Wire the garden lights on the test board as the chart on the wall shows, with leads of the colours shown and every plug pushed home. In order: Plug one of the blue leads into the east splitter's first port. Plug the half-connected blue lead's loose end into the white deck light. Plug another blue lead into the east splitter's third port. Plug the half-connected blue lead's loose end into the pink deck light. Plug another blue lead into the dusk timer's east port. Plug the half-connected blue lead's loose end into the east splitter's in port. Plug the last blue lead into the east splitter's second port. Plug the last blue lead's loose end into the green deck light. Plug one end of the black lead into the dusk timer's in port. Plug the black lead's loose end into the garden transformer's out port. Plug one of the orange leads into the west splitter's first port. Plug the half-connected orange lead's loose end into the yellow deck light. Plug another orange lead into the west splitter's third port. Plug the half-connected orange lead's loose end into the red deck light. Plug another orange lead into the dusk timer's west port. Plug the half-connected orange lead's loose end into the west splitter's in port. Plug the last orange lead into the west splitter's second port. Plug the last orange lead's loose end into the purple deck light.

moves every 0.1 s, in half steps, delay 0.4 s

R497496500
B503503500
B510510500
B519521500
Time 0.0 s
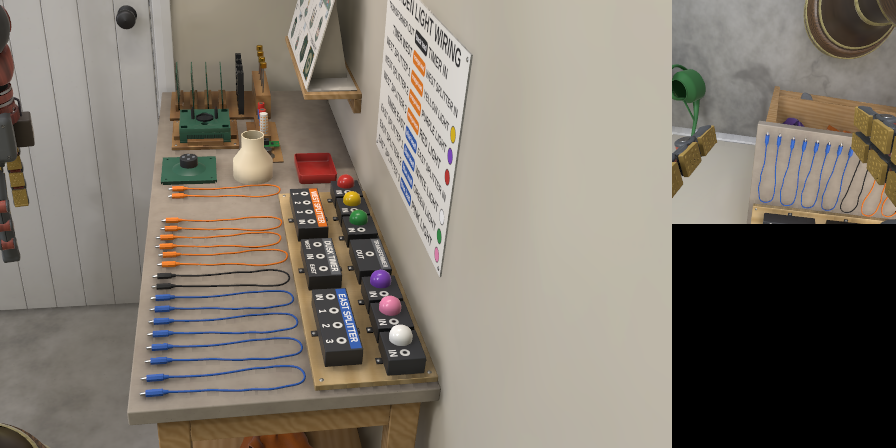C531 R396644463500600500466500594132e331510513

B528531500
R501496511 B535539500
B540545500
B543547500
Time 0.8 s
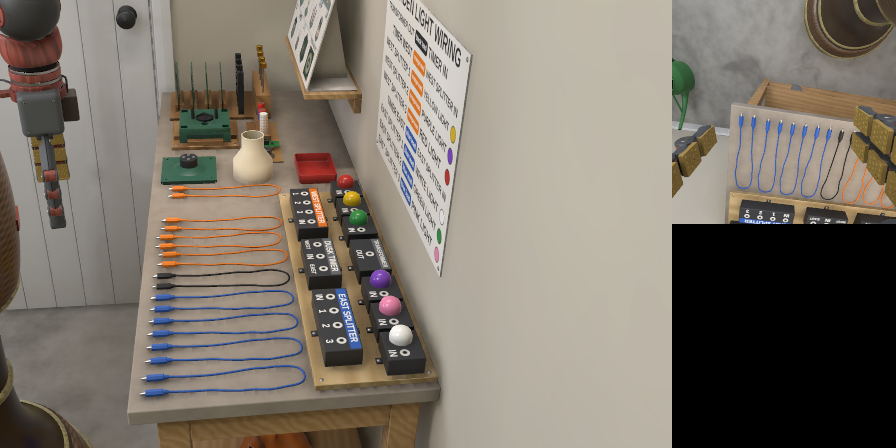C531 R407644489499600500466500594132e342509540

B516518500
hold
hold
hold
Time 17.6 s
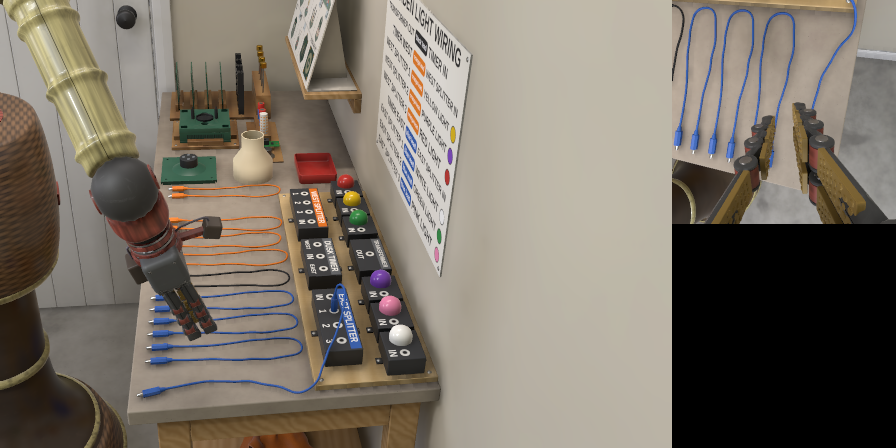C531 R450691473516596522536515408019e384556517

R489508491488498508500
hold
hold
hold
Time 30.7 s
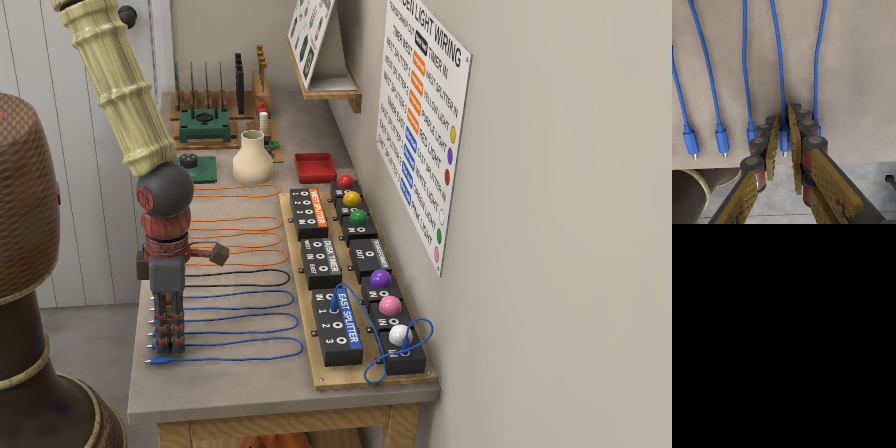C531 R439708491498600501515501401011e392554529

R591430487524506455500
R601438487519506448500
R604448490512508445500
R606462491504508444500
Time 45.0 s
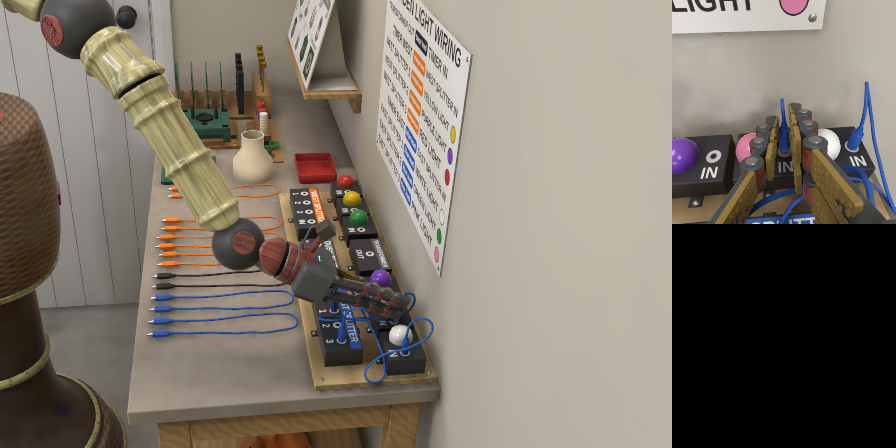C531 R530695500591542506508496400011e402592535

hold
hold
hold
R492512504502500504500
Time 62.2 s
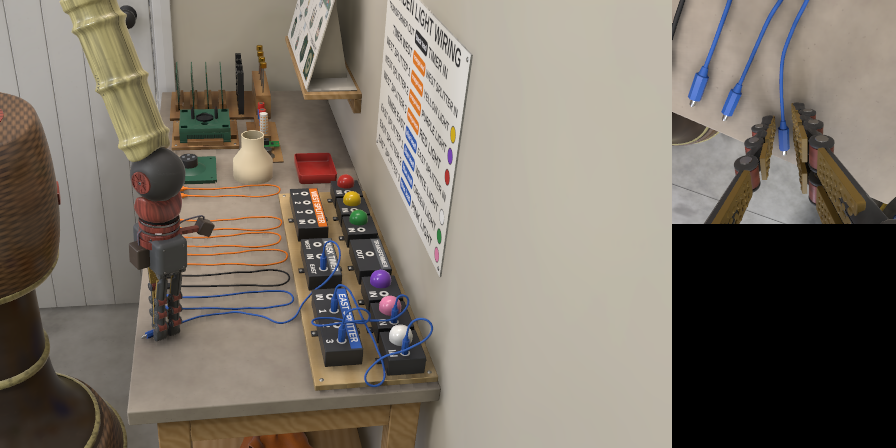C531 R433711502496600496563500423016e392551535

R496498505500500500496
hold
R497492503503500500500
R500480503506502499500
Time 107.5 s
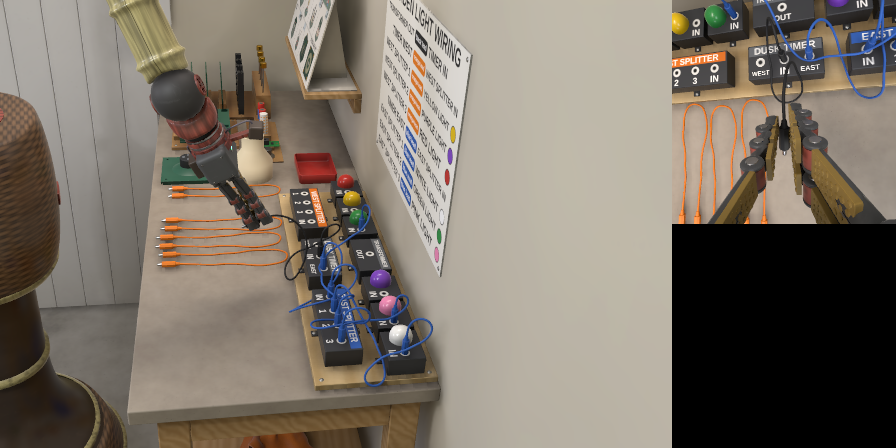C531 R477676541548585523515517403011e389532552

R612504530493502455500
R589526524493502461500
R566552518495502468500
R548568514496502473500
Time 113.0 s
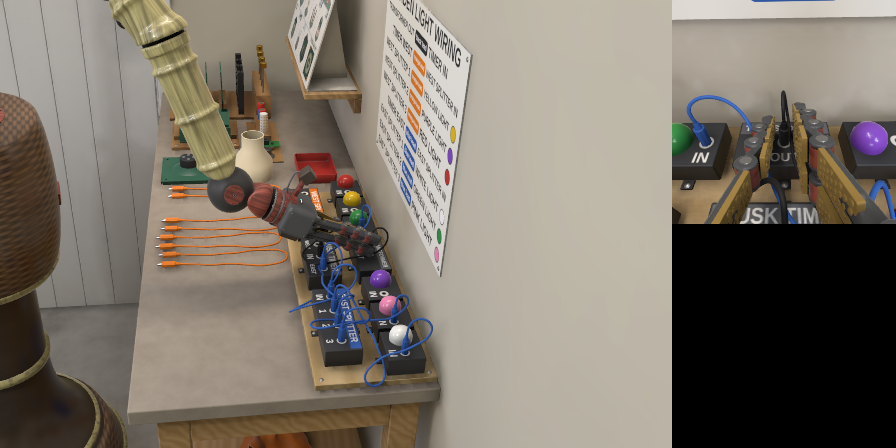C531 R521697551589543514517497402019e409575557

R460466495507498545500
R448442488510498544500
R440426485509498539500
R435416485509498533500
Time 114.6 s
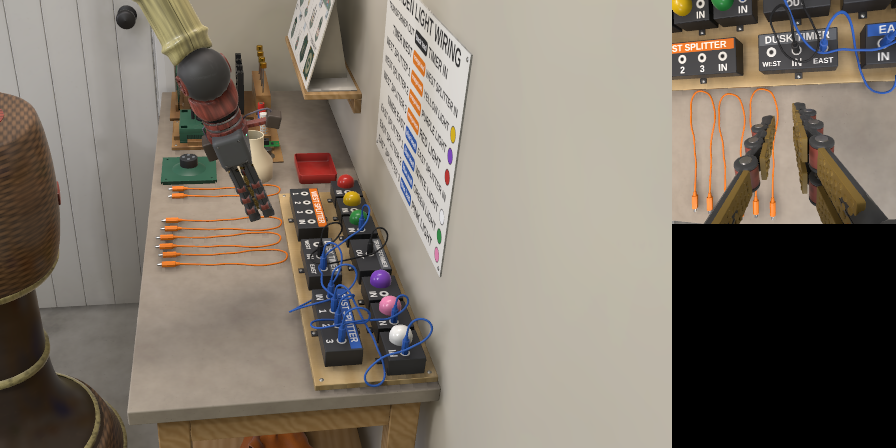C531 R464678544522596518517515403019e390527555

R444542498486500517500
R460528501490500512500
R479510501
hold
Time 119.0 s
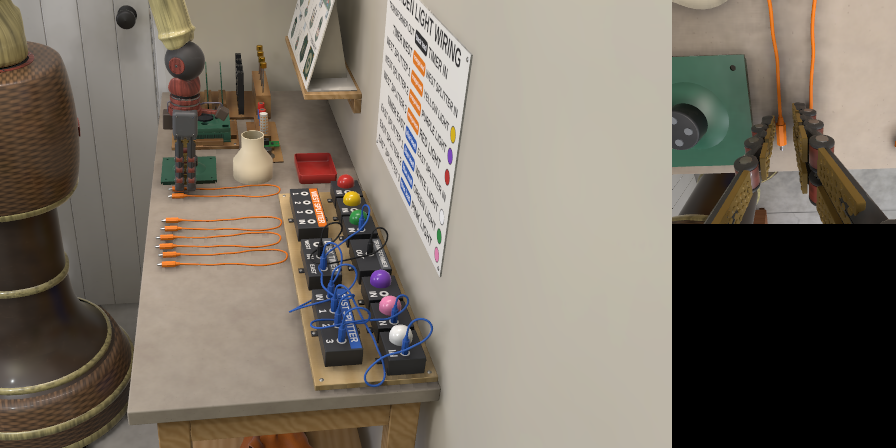C531 R422710627495600499516500401019e389542641

hold
hold
R499500502500498500489
hold
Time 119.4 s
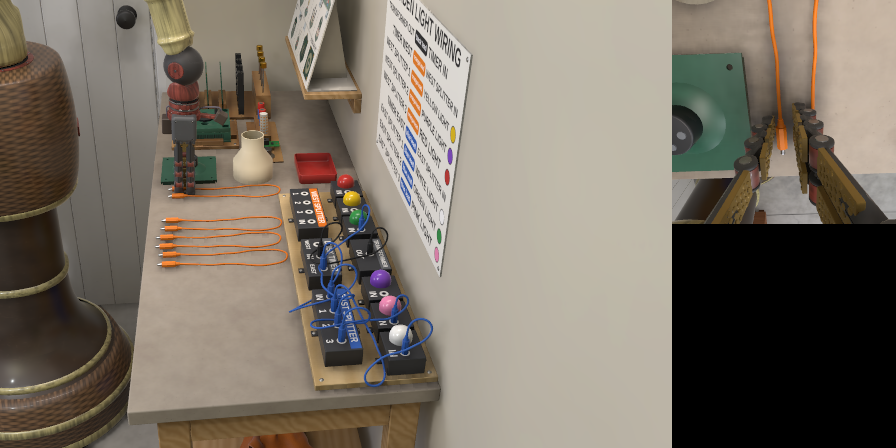C531 R422711627495600499516500401019e390543640

hold
hold
hold
R497500503502500501500
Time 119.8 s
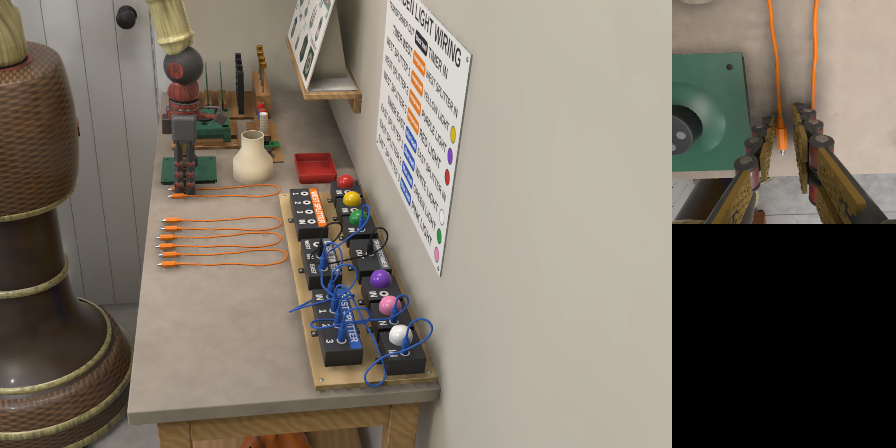C531 R422711627495600499517499401019e390543641

hold
hold
R497498503500500500496
hold
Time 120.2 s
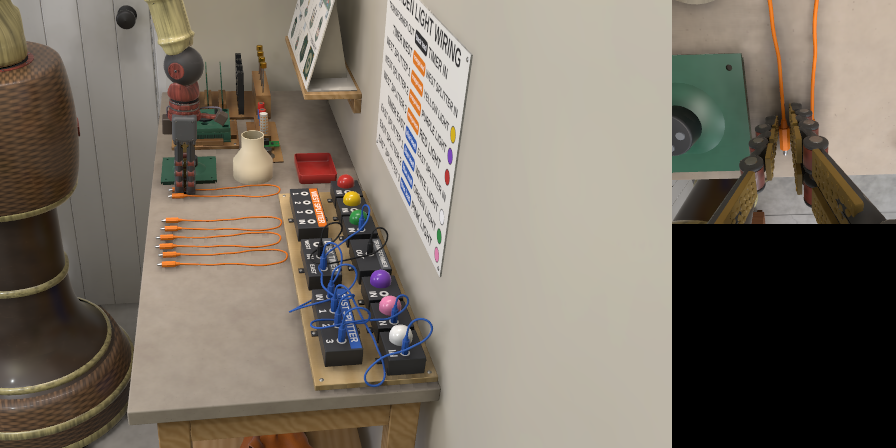C531 R422711627495600499517500401011e390544641

hold
R499488502503500497500
R503472500505500494500
R510448498511500486500
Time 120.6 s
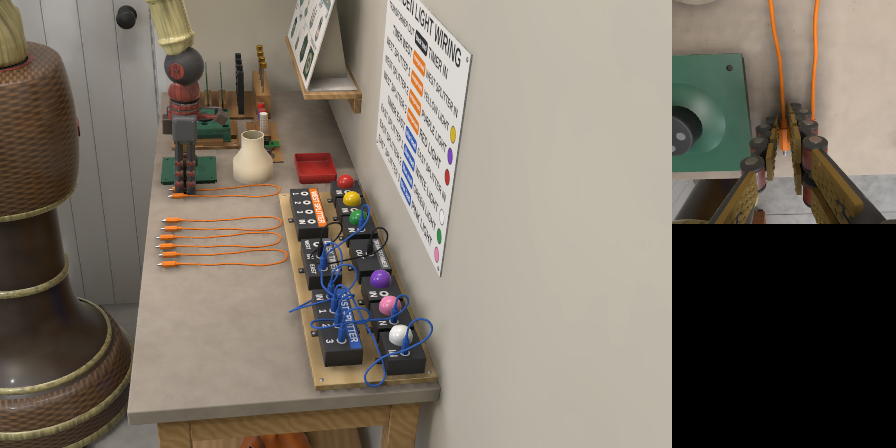C531 R422711628495600499517500401011e390544641

R517430496518502481500
R533424488523504475500
R552426481525504469500
R574432473526504462500
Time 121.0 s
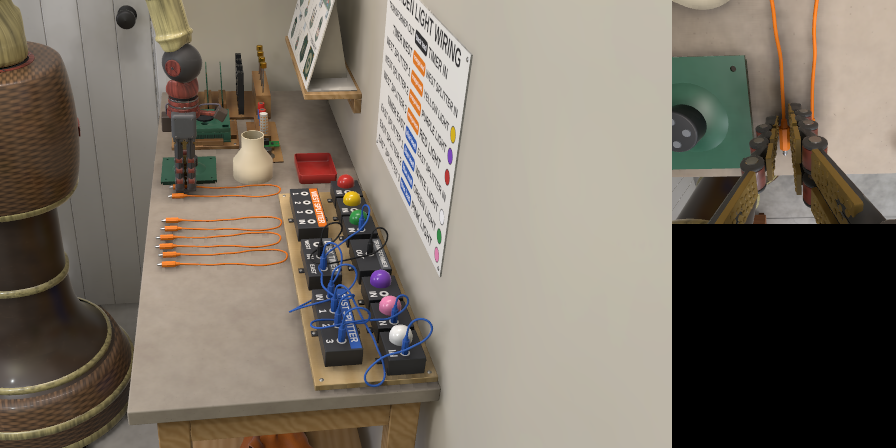C531 R423706627499600502517502401011e386540640

R591436468522506454500
R599444465516508449500
R602452464510510446500
R600466466503510446500
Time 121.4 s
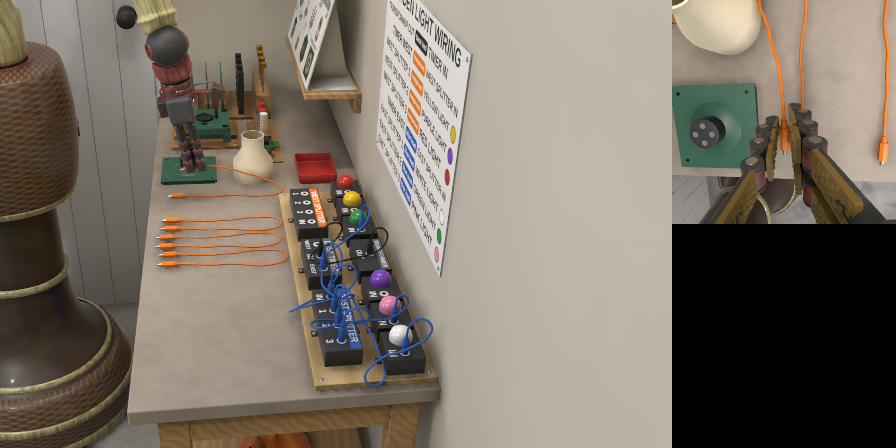C531 R433693624520596518516515402011e376533634

R602476467499510445500
R601488469494508444500
R598494469492508444500
R594502471490506446500
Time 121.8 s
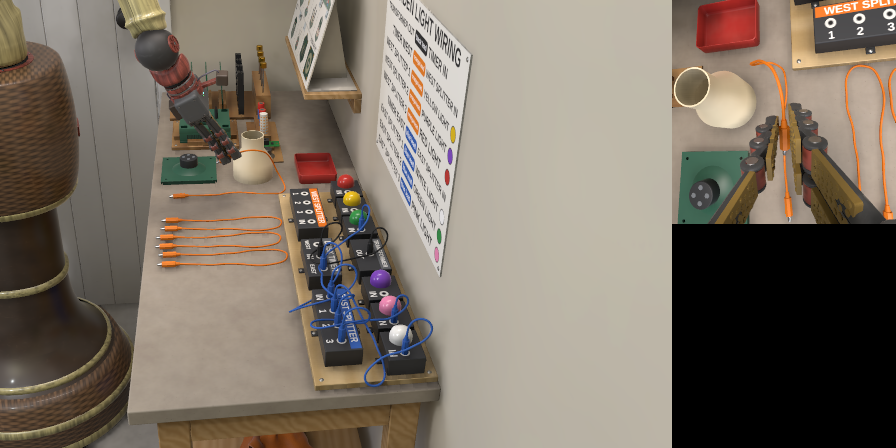C531 R453684617552582523516517403011e372536629

R590506476490506446500
R580518485494504454500
R563528495496504463500
R544528503500502474500
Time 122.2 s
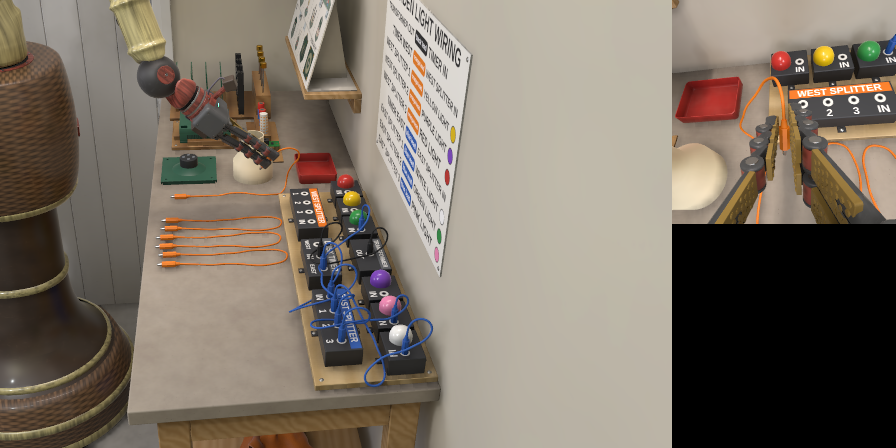C531 R473683610579559517516507402011e375551626

R526522506501502483500
R512508505
Re487532510
hold
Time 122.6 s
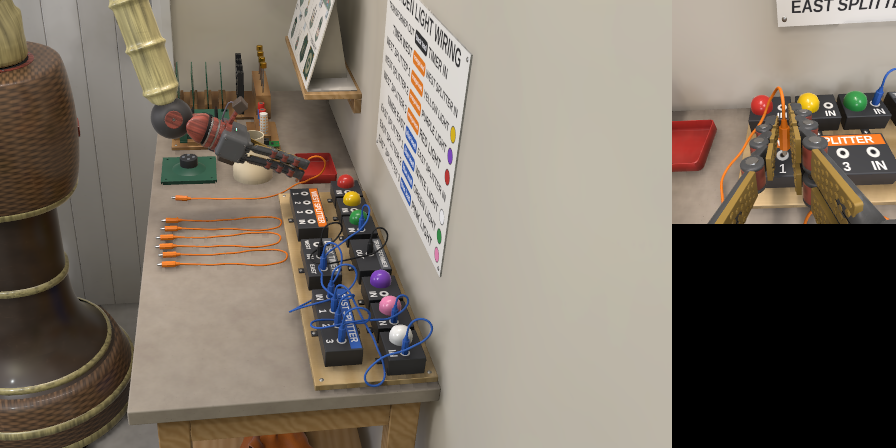C531 R487689608591538514515500401011e382570624

hold
hold
hold
Re489518507
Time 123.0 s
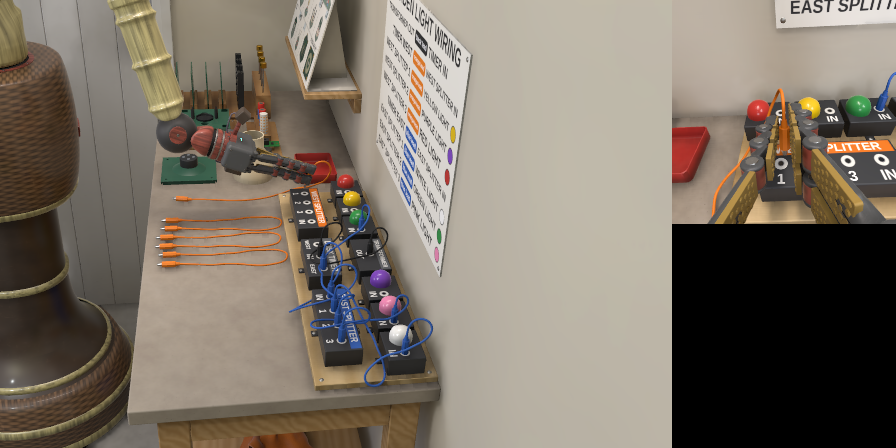C531 R489691609593534514515500401011e383574624

Re491518508
hold
hold
R497498503
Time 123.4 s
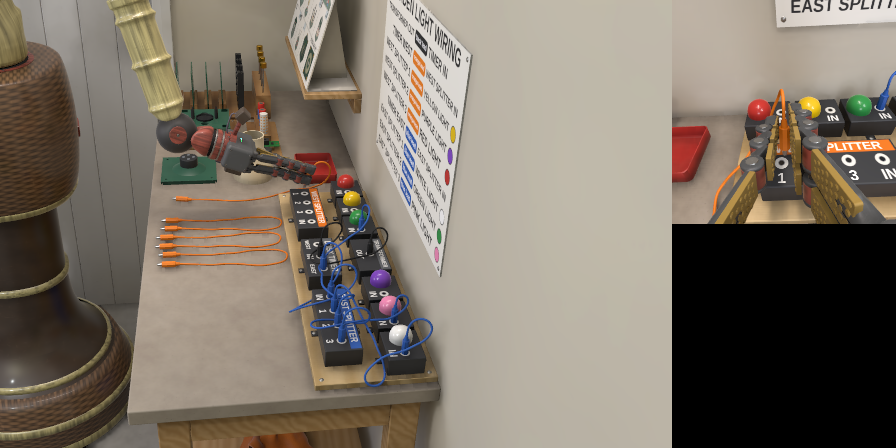C531 R489691609593534514515500401011e383574624

R499510507498500499500
R498520512496500499500
R497524510496500499500
R495516503497500500500
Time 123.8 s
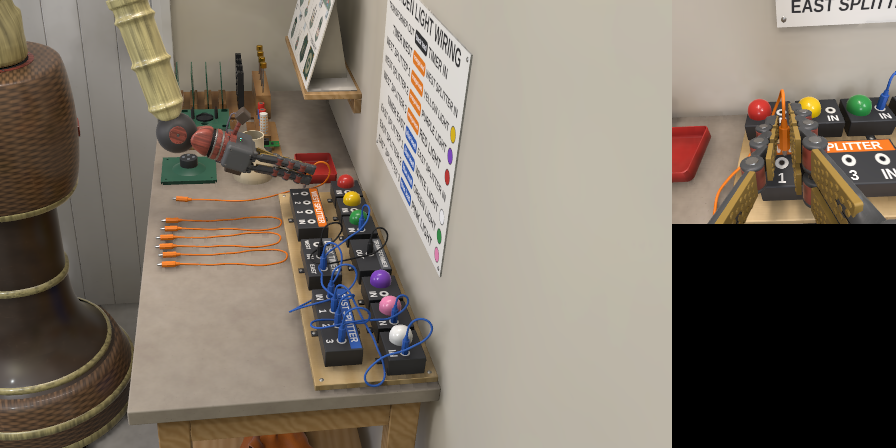C531 R489691609593534514515500401011e382574624

R487508500
R483504499
R479506501
R479508501
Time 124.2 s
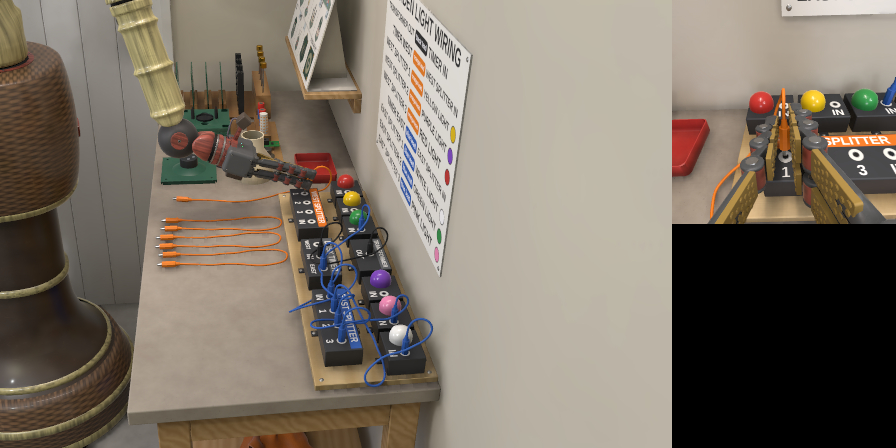C531 R490695610593534513515497401011e384578625

R482514503501500506500
R486518504499500507504
R488522505
R488522505499500507500
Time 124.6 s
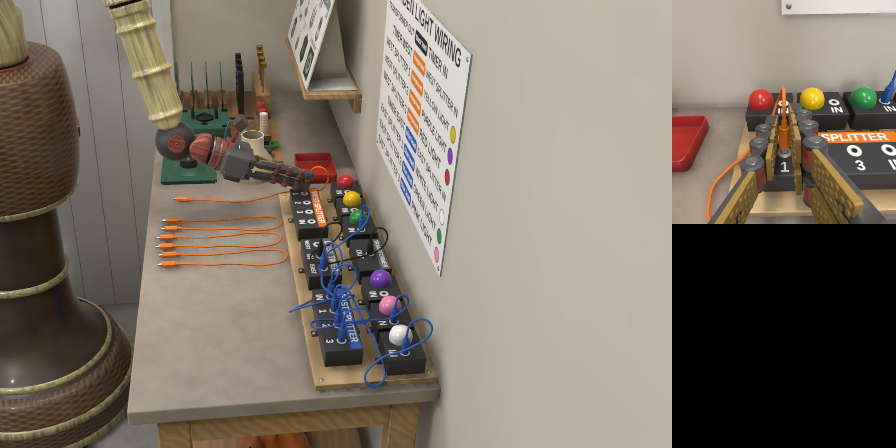C531 R488695610593533513515497401011e383578624

hold
R488512505
R488514505
R488512505
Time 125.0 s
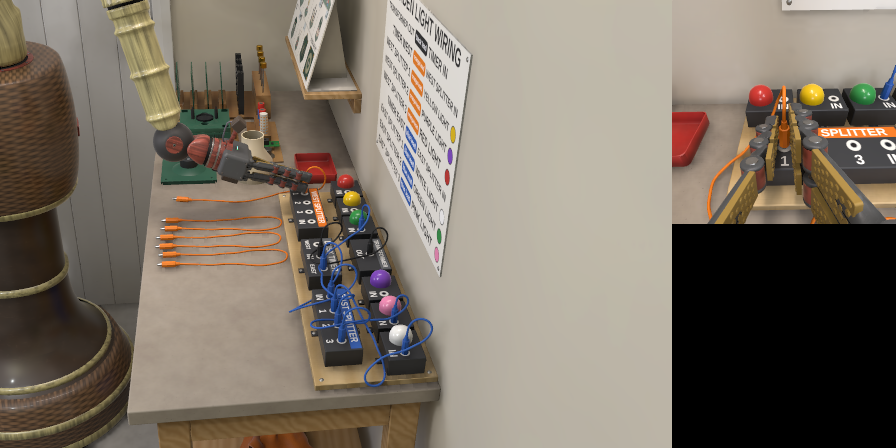C531 R487697610593534513515497401011e383579624

R492506504503500503500
R496498502503500500500
hold
R497496503
hold
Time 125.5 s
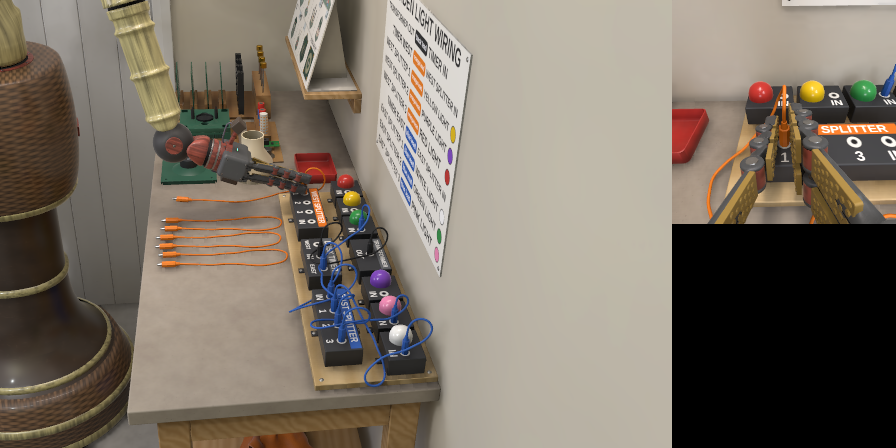C531 R487697610593534513515497401011e383579624

hold
R497496503500500500510
R497496503500500500508
hold
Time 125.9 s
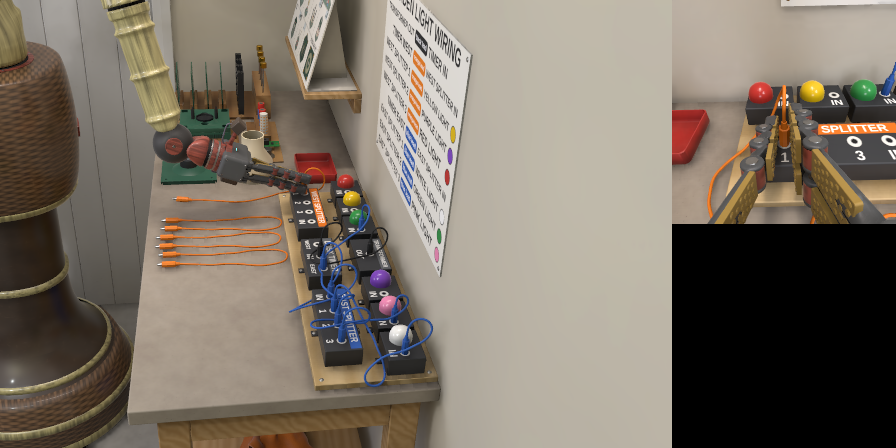C531 R487697610593534513515498401011e383578624

Re493516505
Re493516505
R497496500
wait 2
R490494500
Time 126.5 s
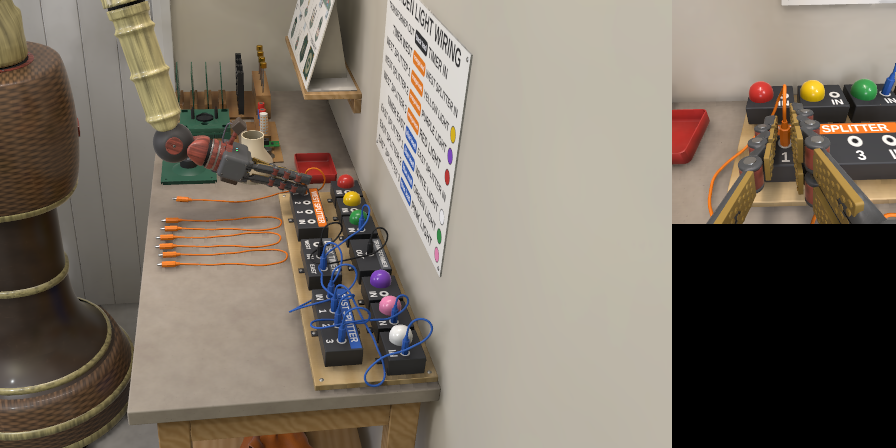C531 R487697610593534513515498401019e382579625

R476488498
R455478494500500503500
R435466491501500506500
R426456489502502517500
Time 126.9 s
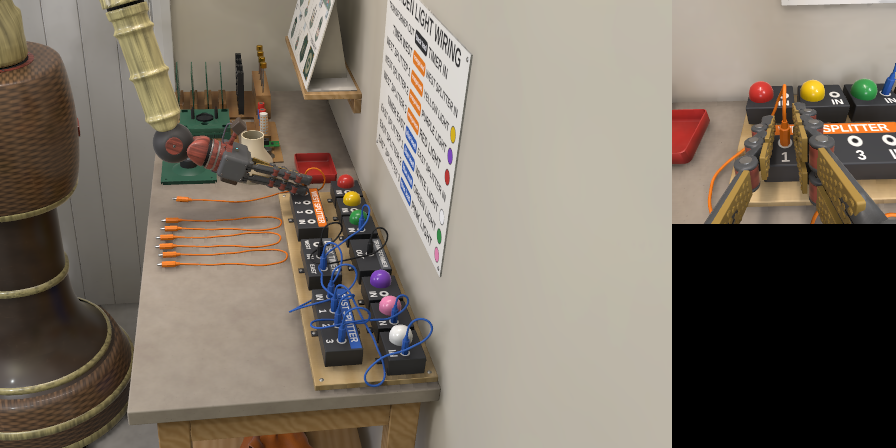C531 R487697610593535513515498401019e382579625

R430446491505504532500
R433442494507506545500
R428450500509506552500
R420468506510504554500
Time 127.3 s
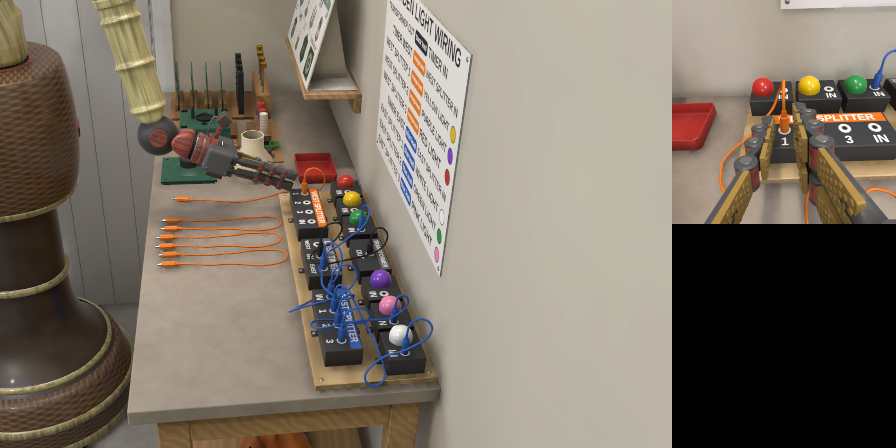C531 R475692608591539513514499401019e375569624

R416484511511502556500
R415500515511502556500
R418510515508502556500
R422520516505502553500
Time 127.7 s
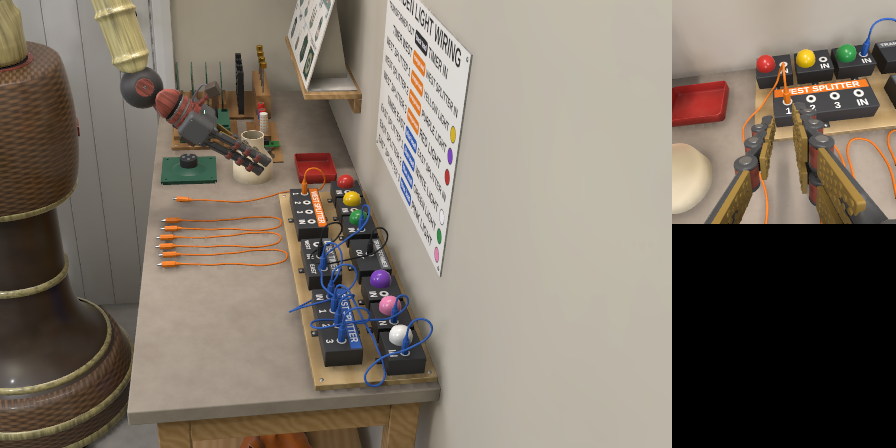C531 R461683608574566513509509401019e367546628

R428528516501500550500
R433534515496500549500
R442538514492502545500
R452540515486504543500
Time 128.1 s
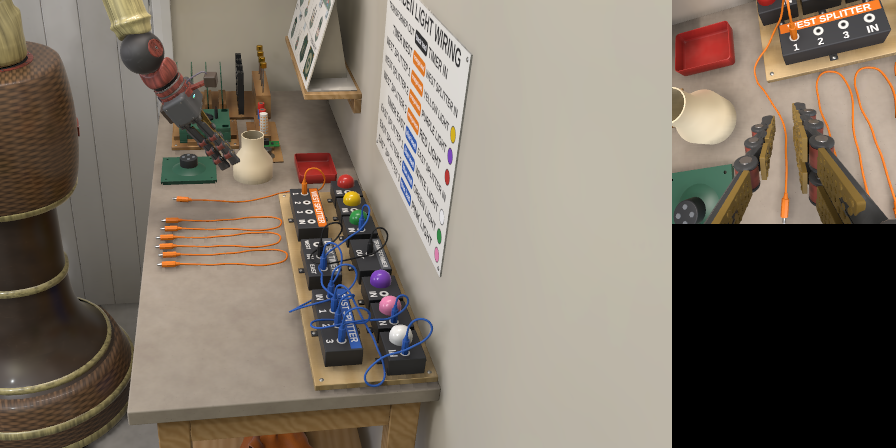C531 R445685611546587516502517402019e368533629

R457542514484504539500
R461538512481504536500
R468532507484502529500
R479520506488502521500
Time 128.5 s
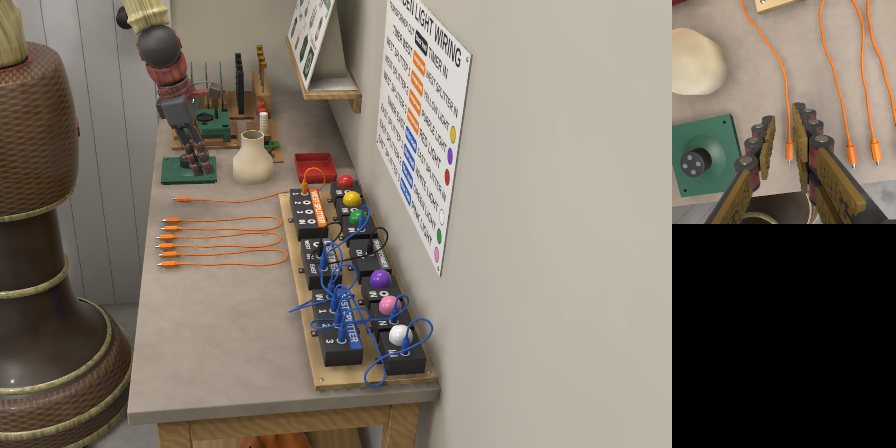C531 R433692614517598512496513401019e376533631

R489510501493502512500
R493502502
hold
hold
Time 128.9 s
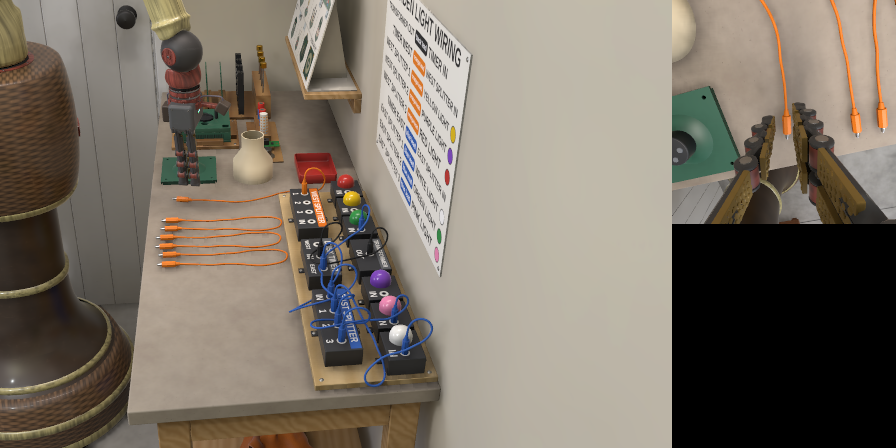C531 R427699616497600502493502400019e383537635

hold
R499512502
R498526499500498500500
R498540499
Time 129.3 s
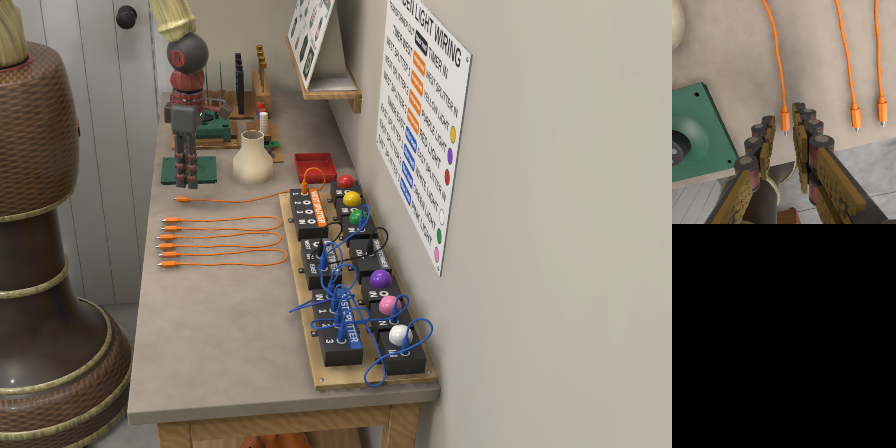C531 R426700616495600500492500400019e384538635

R498540499
R496536502
R496526502
R499512502
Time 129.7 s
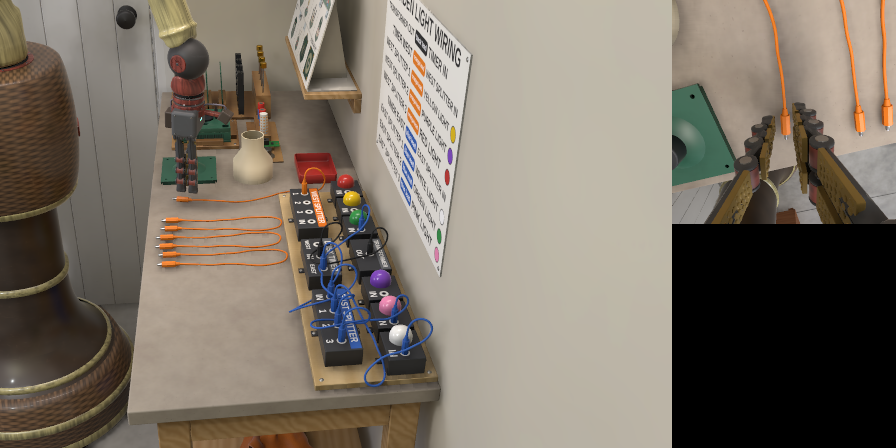C531 R427705615495600500493500400019e387542634

hold
hold
R499500502500500500488
hold
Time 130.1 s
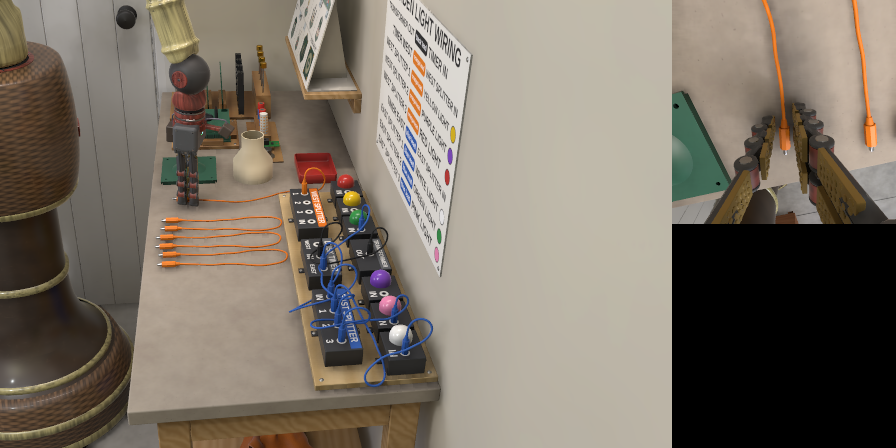C531 R426711615495600500493500400019e390546633

hold
hold
hold
hold
hold
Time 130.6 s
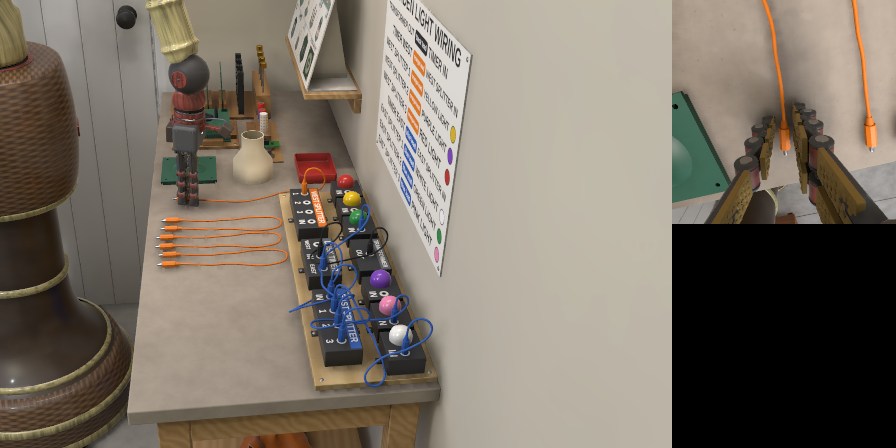C531 R427711615495600500493500400015e390546633

hold
R496496502500498500504
R499484502503498497500
R503468500505498494500
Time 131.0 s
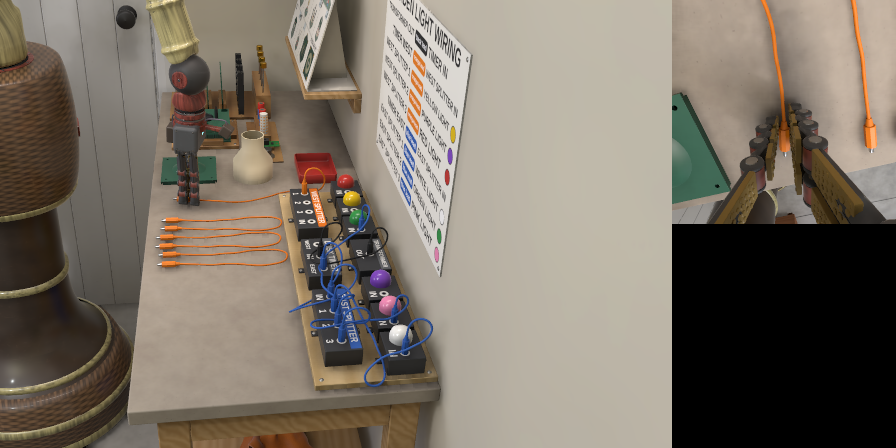C531 R427711615495600500493500400011e390546633

R514440496507498488500
R525420492511498480500
R548408485516498471500
R573408477519496467500
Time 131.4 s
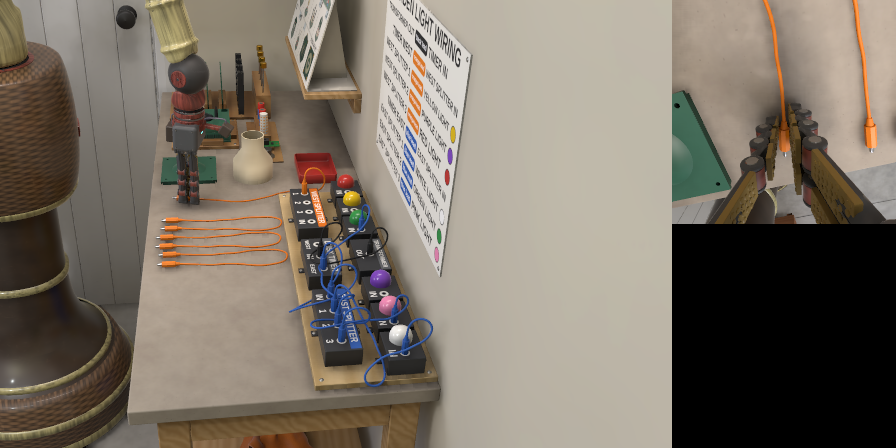C531 R427709615497600501494501400011e388544633

R597412471520496462500
R610420466516498459500
R620430464510498456500
R623440464504498454500
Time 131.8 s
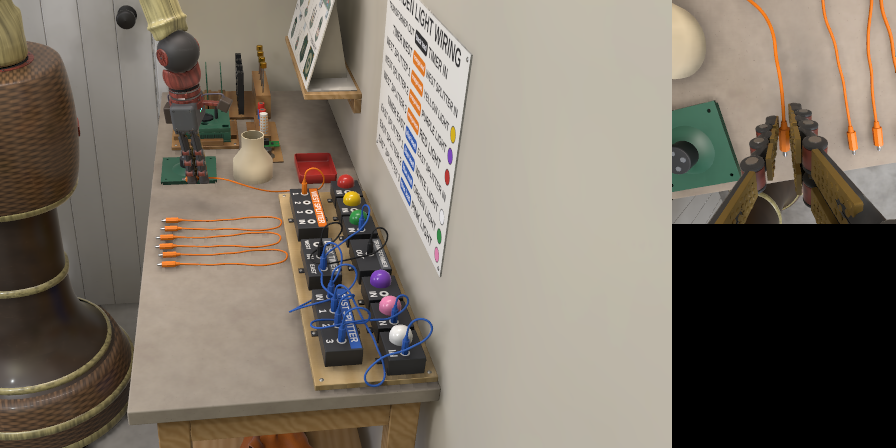C531 R436692613514598510497511401011e378534631

R627454465500498453500
R629466463497500453500
R633476461492500452500
R634482463491498451500e542570477
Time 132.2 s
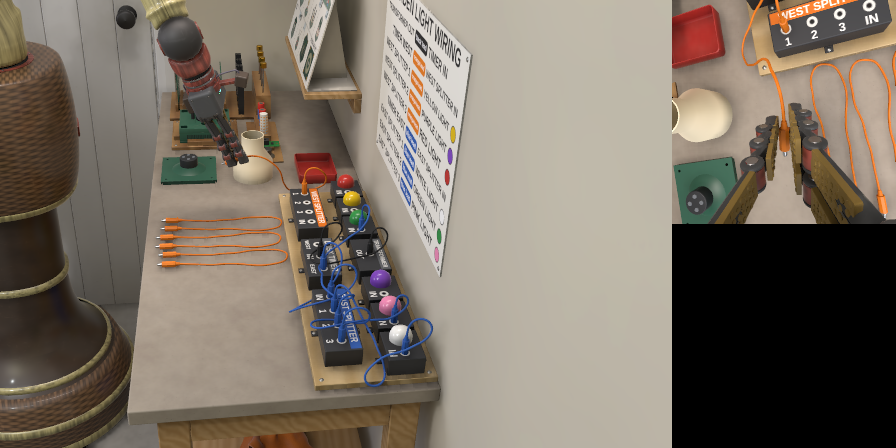C531 R460679605540590518503519402011e376534627

R630488465489496450500e550580474
R624494465491496451500
R604516477491498457500
R581540489494498464500
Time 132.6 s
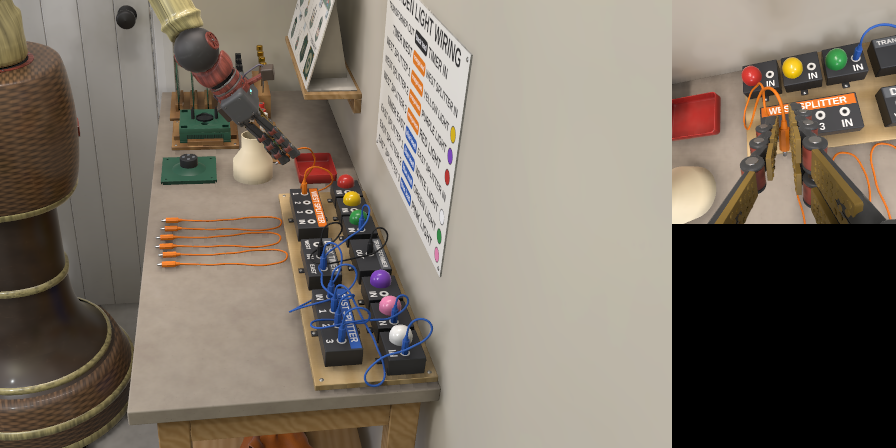C531 R487674598565574516510513401011e382544624

R557560503496498471500
R545566508498498475500
R528556510498498480500
R516538508
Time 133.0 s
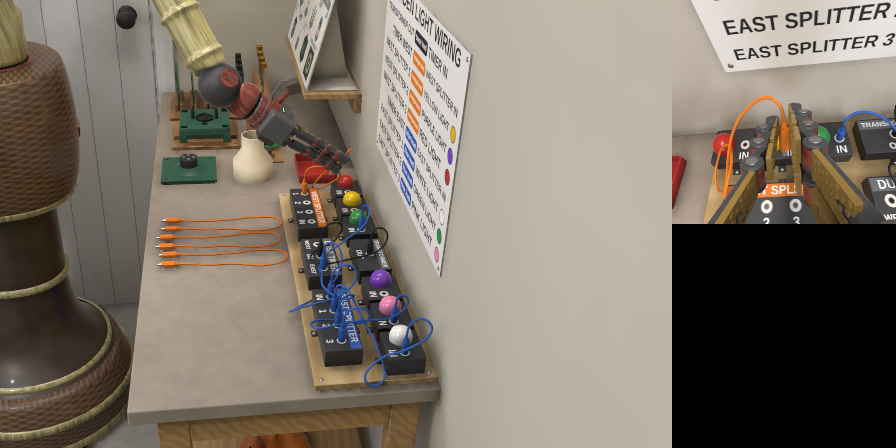C531 R509678592583554515515504401011e391562619

R505516507499500494500
hold
hold
hold
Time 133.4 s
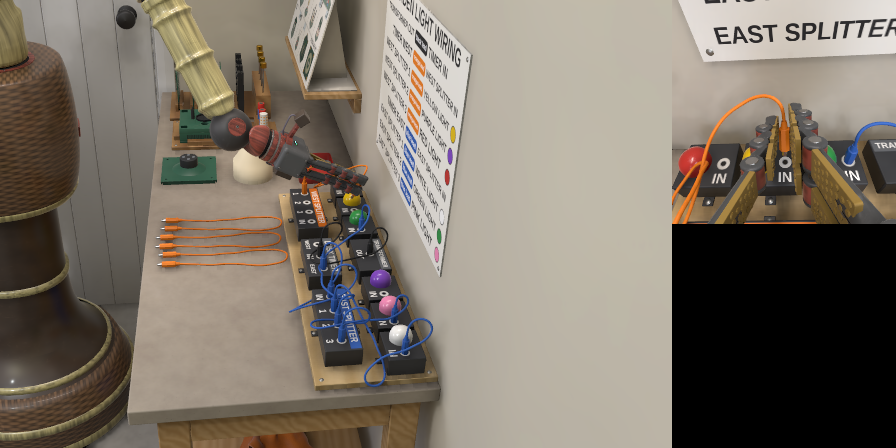C531 R516689593589543516517500401011e396578617

hold
R502512501498500499500
R503528503496500499500
R500532503
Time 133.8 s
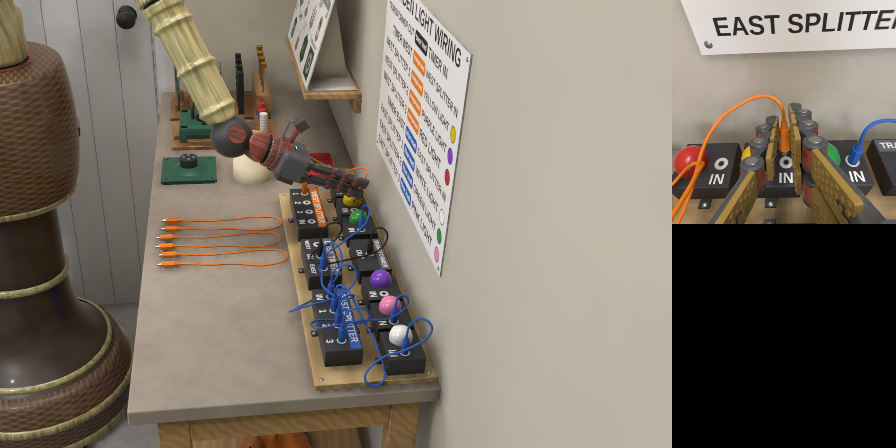C531 R517690594589542515517500401011e396579617

R496518502
R487506500
R480506499
R476508498500500503500
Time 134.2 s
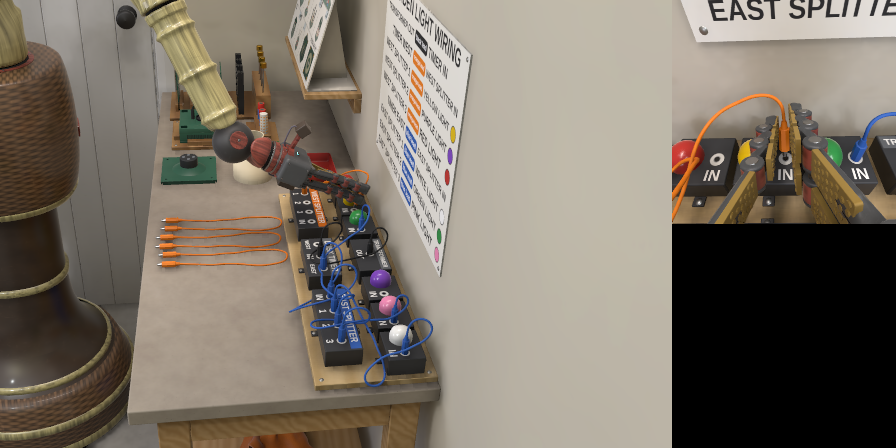C531 R518695594589542515517498401011e397584617

R474512500501500506500
R479518501499500507500
R483526504
R488528505499500507500
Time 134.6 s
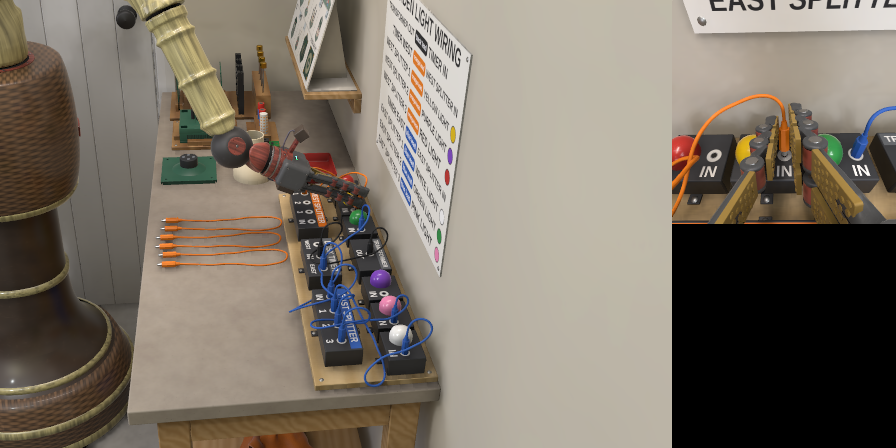C531 R516695594590541515517498401011e397584617

R488528505
R489522504
hold
hold
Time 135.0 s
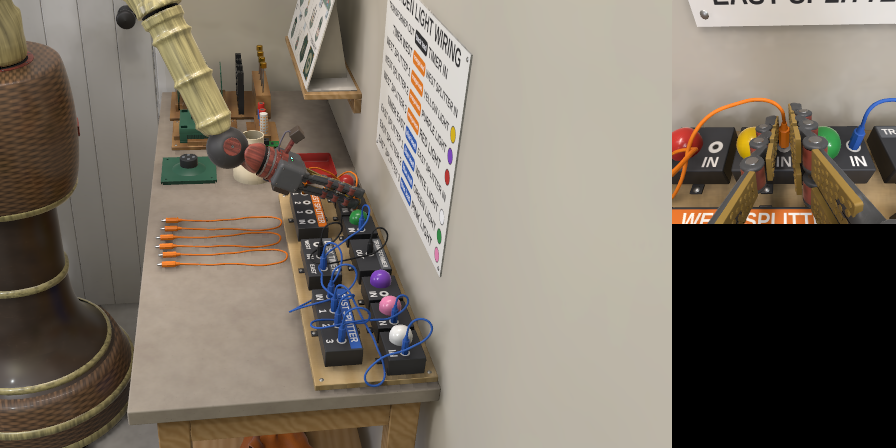C531 R514697593589542515517498402011e397584616

R489520504
R492510504500500503500
R496502502
R497500500502500501500
hold
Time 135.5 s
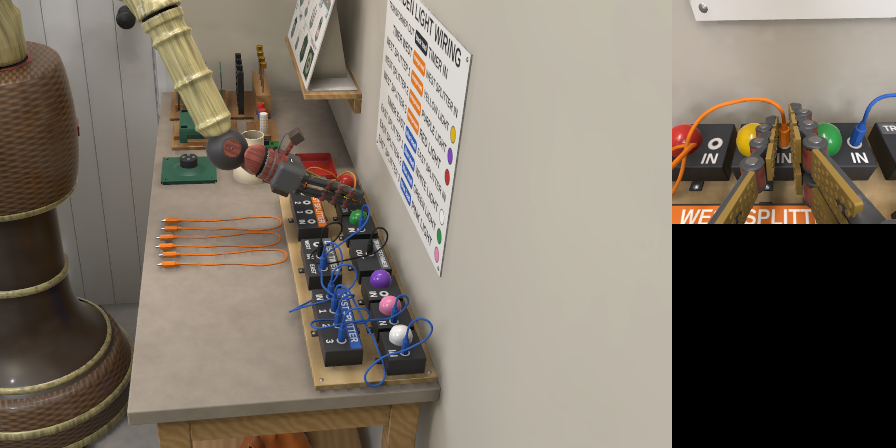C531 R514697593589542515517498402011e397585616

hold
R496494502500500500500
hold
hold
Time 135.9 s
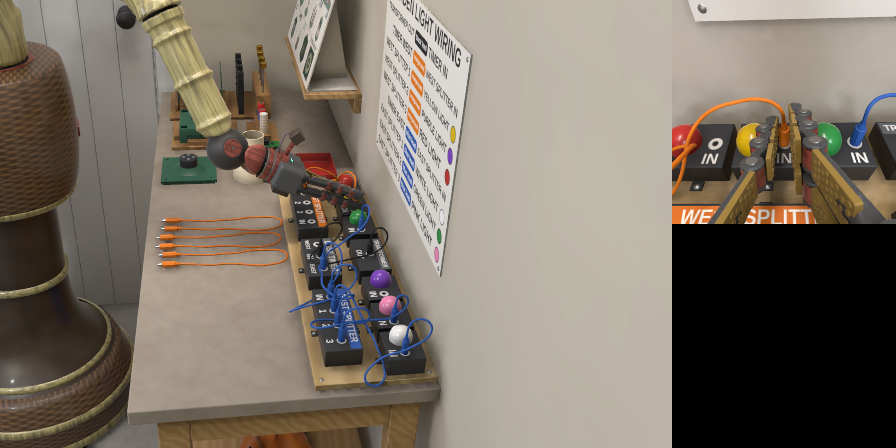C531 R514697593589542516518499402011e397584616

hold
R496494502500500500510
R496494502500500500508
hold
